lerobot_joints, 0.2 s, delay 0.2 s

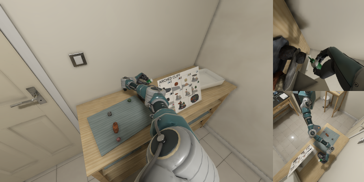R joints 45 54 -47 42 -8 -86 39, 413 -744 135, -76 -52 -40, 49 -85 18, 24, tips 15 26 124, 24 66 126, 6 65 125, -10 42 56, -22 42 51. Torso joints 764. Base. Head -57 41. Camera 99 -77 673, 40 -63 -66, -84 -54 0
{"j1.pos": 44.7, "j2.pos": 54.4, "j3.pos": -47.4, "j4.pos": 42.3, "j5.pos": -7.8, "j6.pos": -86.3, "j7.pos": 38.6, "grip.pos": 25, "thumb_x.pos": 15.2, "thumb_y.pos": 26.0, "thumb_z.pos": 124.1, "index_x.pos": 23.6, "index_y.pos": 65.7, "index_z.pos": 125.5, "middle_x.pos": 6.4, "middle_y.pos": 65.0, "middle_z.pos": 125.0, "ring_x.pos": -10.0, "ring_y.pos": 42.0, "ring_z.pos": 56.2, "little_x.pos": -21.9, "little_y.pos": 42.0, "little_z.pos": 50.9, "t1.pos": 763.6, "forward.pos": 0.0, "left.pos": 0.0, "turn_left.pos": 0.0, "pan.pos": -57.3, "tilt.pos": 41.3}

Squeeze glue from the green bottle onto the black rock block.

{"j1.pos": 44.3, "j2.pos": 53.7, "j3.pos": -47.6, "j4.pos": 41.4, "j5.pos": -8.0, "j6.pos": -85.3, "j7.pos": 39.3, "grip.pos": 10, "thumb_x.pos": 16.6, "thumb_y.pos": 42.8, "thumb_z.pos": 119.7, "index_x.pos": 22.9, "index_y.pos": 56.4, "index_z.pos": 123.0, "middle_x.pos": 5.5, "middle_y.pos": 57.1, "middle_z.pos": 122.1, "ring_x.pos": -10.5, "ring_y.pos": 41.5, "ring_z.pos": 56.9, "little_x.pos": -21.6, "little_y.pos": 42.1, "little_z.pos": 50.7, "t1.pos": 763.6, "forward.pos": 0.1, "left.pos": -0.2, "turn_left.pos": 0.0, "pan.pos": -57.2, "tilt.pos": 41.2}
